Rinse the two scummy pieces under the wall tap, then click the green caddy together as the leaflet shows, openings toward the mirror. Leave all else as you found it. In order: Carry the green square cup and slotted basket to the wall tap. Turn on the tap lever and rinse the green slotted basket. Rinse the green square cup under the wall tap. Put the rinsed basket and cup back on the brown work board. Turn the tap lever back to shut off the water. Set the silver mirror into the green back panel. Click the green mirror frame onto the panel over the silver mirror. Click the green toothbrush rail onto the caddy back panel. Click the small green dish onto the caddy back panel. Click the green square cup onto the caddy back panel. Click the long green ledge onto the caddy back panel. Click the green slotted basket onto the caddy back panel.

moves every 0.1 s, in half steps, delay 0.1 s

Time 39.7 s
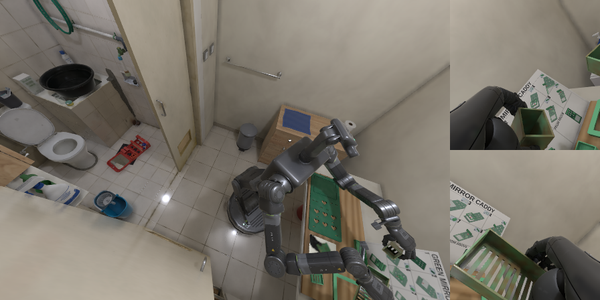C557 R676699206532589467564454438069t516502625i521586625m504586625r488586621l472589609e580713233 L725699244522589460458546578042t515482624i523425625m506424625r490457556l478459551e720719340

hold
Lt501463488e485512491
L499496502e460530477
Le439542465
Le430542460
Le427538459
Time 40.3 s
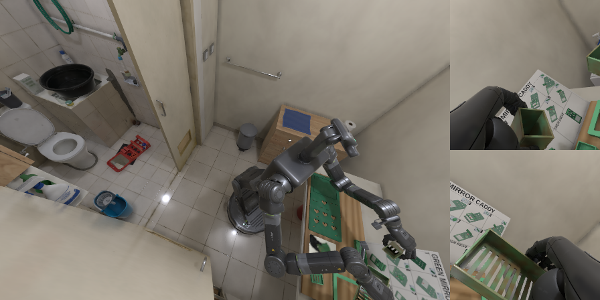C557 R676699206532589467564454439069t516502625i521586625m504586625r488586621l472589609e580713233 L725699244522589460458546578042t514482624i523426625m506424625r490457556l478459551e710725335

Le423532457
Le439522465
hold
hold
hold
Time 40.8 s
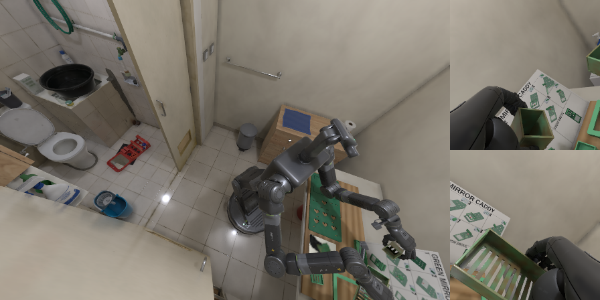C557 R675699206532589467564454438069t516502625i521586625m504586625r488586621l472589609e580713233 L725699244522589460458545578042t514482624i523426625m506424625r490457556l478459551e699730329

hold
Re522526519
Re542548537
Re555560552
Re558554556
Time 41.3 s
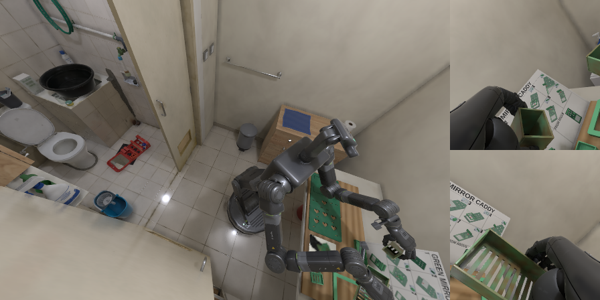C557 R675699206533589467564454439069t516502625i521586625m504586625r488586621l472589609e586720239 L725699244522589460458546578042t514482624i523426625m506424625r490457556l478459551e699730328

Re562548560
Re564542561 Lt504463488
Re567536565
Re553524552
hold
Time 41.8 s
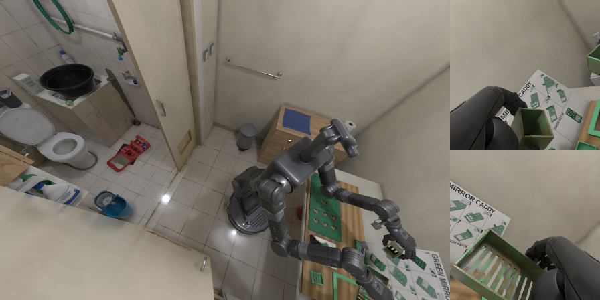C557 R676699206533589468564454439069t516502625i521586625m504586625r488586621l472589609e600730253 L725699244522589460458546578042t514482624i523426625m506424625r490457556l478459551e699730328

hold
hold
hold
B499500504
B498500509
